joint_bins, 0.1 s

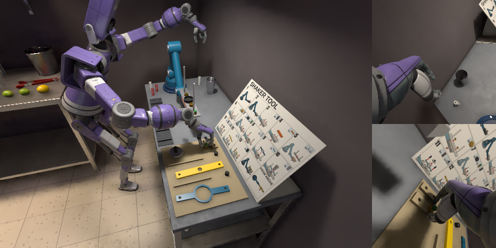R joints 89 47 -79 72 43 -46 20, 656 -328 36, 9 -33 -94, 97 26 0, 16, tips 15 25 124, 15 68 126, 6 43 74, -10 40 66. L joints 119 49 -60 60 77 -82 -3, 645 372 362, 0 0 -100, -98 18 0, 20, tips 16 -22 124, 15 -72 126, 6 -43 74, -10 -40 66. Torso joints 432. Base. Camera 557 -1034 796, -1 76 -65, 100 1 -1

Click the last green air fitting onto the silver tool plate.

128 128 128 128 128 128 128 30 128 132 128 128 123 128 128 128 128 128 128 128 128 128 128 128 128 128 128 55 128 128 128 128 128 128 128 128 128 128 128 128 128 128 128 128
